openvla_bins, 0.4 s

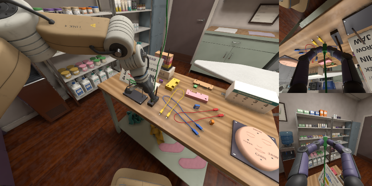R 60 -378 114, -41 -76 50, 91 -29 31, 6, tips 0 -12 146, 0 10 146. L 63 23 471, 36 56 75, -39 -64 66, 8, tips 0 10 147, 0 -14 147. Base. Camera 459, 0 -73 -69

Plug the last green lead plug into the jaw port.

128 128 128 128 128 128 0 128 128 128 128 128 128 128 128 128 128 128 128 0 128 110 116 128 153 110 128 128 128
